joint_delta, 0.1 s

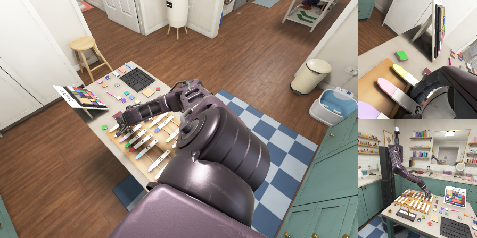R joints 32 51 -66 77 18 -37 74, 504 -321 15, 4 4 -100, 96 -29 2, 25, tips 12 20 105, 20 59 106, 6 58 106, -8 34 56, -18 32 50. Torso joints 817. Base. Head -64 56. Camera 83 -66 706, 24 -50 -83, -90 -44 0

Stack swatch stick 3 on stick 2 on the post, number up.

R500500500500500500500493t500506500i500494500m500494500r500500500l501500500 B500500500 E500500
